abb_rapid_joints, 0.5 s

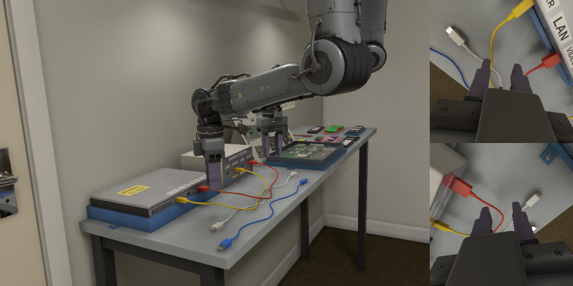R joints -1 23 -17 90 -71 -66 130, 337 -238 84, 0 0 -100, -67 -74 0, 34. L joints -12 3 -20 96 12 -83 51, 333 141 85, 0 0 -100, 68 -74 1, 34. Torso joints 712. Base. Camera -188 931 374, 53 -82 -19, -84 -53 -6
T_ROB_R: MoveAbsJ [-0.9,23.4,-16.7,89.9,-70.9,-66.4,129.9], vmax, fine, tool0;
T_ROB_R: g_MoveTo 34.0;
T_ROB_L: MoveAbsJ [-12.3,2.8,-20.3,95.8,11.8,-82.9,51.3], vmax, fine, tool0;
T_ROB_L: g_MoveTo 34.0;
Set_torso [711.6];
Set_base [0.0,0.0,0.0];

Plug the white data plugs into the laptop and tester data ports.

T_ROB_R: MoveAbsJ [-12.0,18.7,-5.4,96.6,-66.3,-71.2,148.9], vmax, fine, tool0;
T_ROB_L: MoveAbsJ [-18.8,1.3,-14.9,100.7,24.4,-81.5,63.5], vmax, fine, tool0;
